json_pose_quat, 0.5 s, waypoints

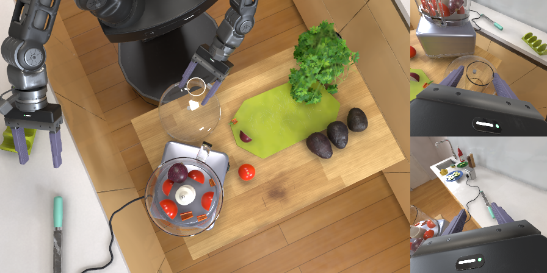R 499 -466 336, 70 -43 -57, -52 -85 0, 70. L 448 -44 109, 37 -73 -58, -89 -45 0, 80. Camera 706 -123 1179, -11 5 -99, 42 91 0
{"right": {"position": [0.499, -0.466, 0.336], "rotation": [0.126, 0.854, -0.238, 0.445], "gripper": 0.070}, "left": {"position": [0.448, -0.044, 0.109], "rotation": [0.240, 0.756, -0.466, 0.392], "gripper": 0.080}}

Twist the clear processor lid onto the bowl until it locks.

{"left": {"position": [0.450, -0.046, 0.102], "rotation": [0.240, 0.757, -0.463, 0.394]}}
